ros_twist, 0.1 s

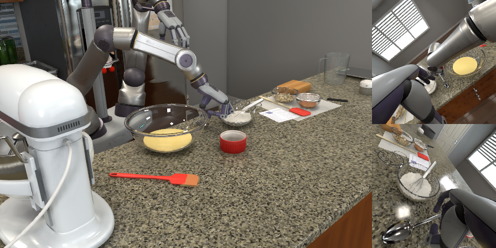R 631 -102 47, -7 -7 -99, 92 39 -10, 7, tips 17 30 113, 25 72 114, 6 36 98, -11 31 88. L 392 -2 276, 0 0 -100, -93 37 0, 106, tips 17 12 136, 28 -115 137, 6 -116 138, -18 -116 134. Camera 1148 -1169 542, -47 79 -39, 87 50 -4

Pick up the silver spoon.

right_twist: {linear: {x: 0.013, y: -0.007, z: -0.028}, angular: {x: 0.06, y: 0.00, z: -0.04}}
right_gripper: {position: 0.008}
right_thumb: {thumb_x: 0.000, thumb_y: 0.000, thumb_z: 0.000}
right_index: {index_x: 0.000, index_y: 0.000, index_z: 0.000}
right_middle: {middle_x: 0.000, middle_y: 0.000, middle_z: 0.000}
right_ring: {ring_x: 0.000, ring_y: 0.000, ring_z: 0.000}
left_twist: {linear: {x: 0.000, y: 0.000, z: 0.000}, angular: {x: 0.00, y: 0.00, z: 0.00}}
left_gripper: {position: 0.106}
left_thumb: {thumb_x: 0.000, thumb_y: 0.000, thumb_z: 0.000}
left_index: {index_x: 0.000, index_y: 0.000, index_z: 0.000}
left_middle: {middle_x: 0.000, middle_y: 0.000, middle_z: 0.000}
left_ring: {ring_x: 0.000, ring_y: 0.000, ring_z: 0.000}
